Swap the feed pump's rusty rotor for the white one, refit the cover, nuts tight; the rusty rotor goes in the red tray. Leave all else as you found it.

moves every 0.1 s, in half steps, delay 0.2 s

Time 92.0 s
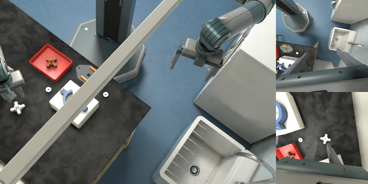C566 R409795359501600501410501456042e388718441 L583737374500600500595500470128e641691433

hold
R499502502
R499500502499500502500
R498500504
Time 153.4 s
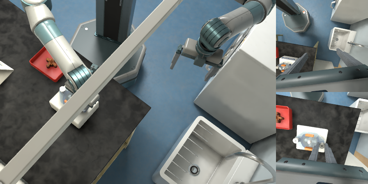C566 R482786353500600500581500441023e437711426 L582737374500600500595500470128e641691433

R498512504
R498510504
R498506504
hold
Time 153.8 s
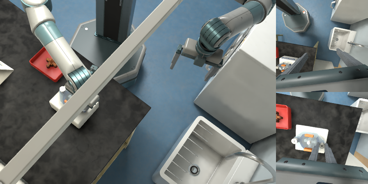C566 R482788353500600500581500441023e437712426 L582737374500600500595500470128e641691433

hold
hold
R498502504500544500500
R500502504500588500500
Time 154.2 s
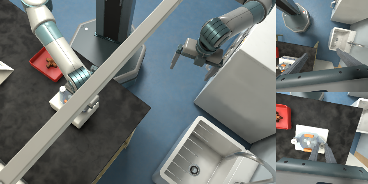C566 R482788353500600500581500441023e437713426 L583737374500600499595500470128e641691433

R500502504500624500500
R500502504500636500500
R500502504500638500500
R499502502500638500500
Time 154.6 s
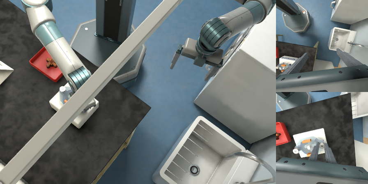C566 R482788353500600500535500406023e438713426 L582737374500600499595500470128e641691432

R499502502500638500500
R499502502500640500500
R499502502500640500500
R499500502500640500500
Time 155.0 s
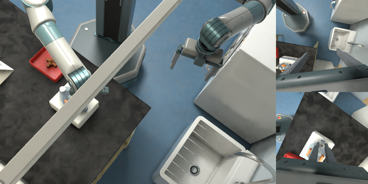C566 R482788353500600500458500409023e438713426 L582737375500600499595500470128e641691432

R499500502500638500500
R499500502500638500500
R499500502497638501500
R499500502497640501500
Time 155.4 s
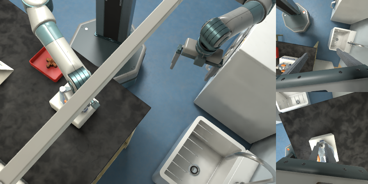C566 R482788353500600501406500466023e438713426 L582737374500600500595500470128e641691432

R499500502499640502500
R499500502500640500500
R499500502500640500500
R499500502500638500500
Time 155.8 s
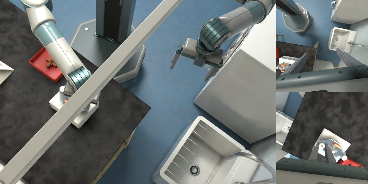C566 R482788353500600500406500535023e437713426 L582737374500600500595500470128e641691432

R499500502500638500500
R499500502500638500500
R497500501500640500500e513514500
R497500501500640500500
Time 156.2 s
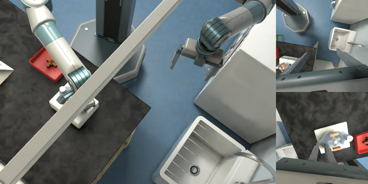C566 R482788353500600500459500591023e437713426 L582737374500600499595500470128e641691432

R496500503500640500500
R498500504500632500500
R498500504500594500500
R498500504500552500500
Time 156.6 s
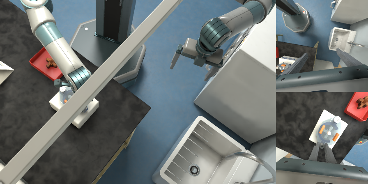C566 R482788353500600500545500589023e437715426 L582737374500600500595500470128e641691432

hold
hold
hold
hold
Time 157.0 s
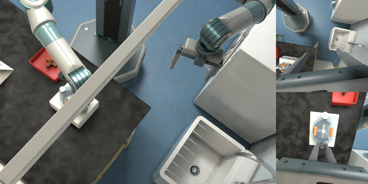C566 R482788353500600500564500577023e437715426 L582737374500600500595500470128e641691433

R498500504500500500510
R498500504500490500500
R498498504500452500500
R498496504500408500500
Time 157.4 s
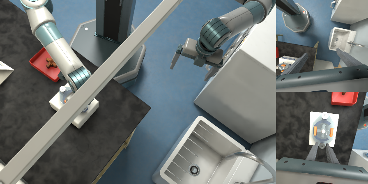C566 R482789353500600500563500577033e437715426 L582737374500600500595500470128e641691433

R498496504500376500500
R498498504500362500500
R498498504498358499500
R498498504498356499500
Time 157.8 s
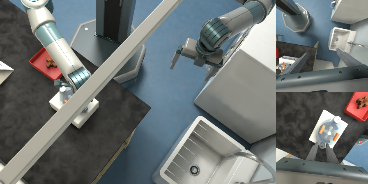C566 R482789353500600500519500598033e438715426 L582737374500600500595500470128e641691433

R498496504498356499500
R500496504500356500500
R500496504500356500500
R500498504500356500500
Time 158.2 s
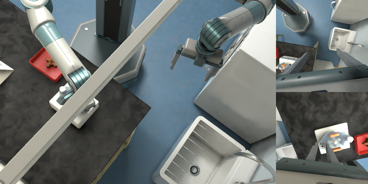C566 R482789353500600500440500580033e437714426 L582737374500600500595500470128e641691433

R498498504500356500500
R497498505498356499500
R497498505498356499500
R497498505500358500500
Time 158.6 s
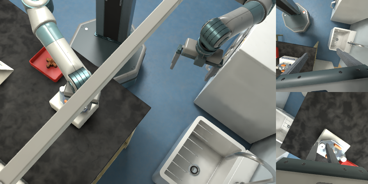C566 R482788353500600501400500510033e438714426 L583737374500600500595500470128e641691433

R498498504500358500500
R499496502500358500500
R498496504500356500500
R498496504500356500500
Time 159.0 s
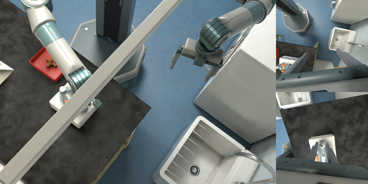C566 R482789353500600500425500433033e438713426 L582737374500600500595500470128e641691433

R498498504500356500500
R498498504500356500500
R500498504500356500500
R500496504500356500500
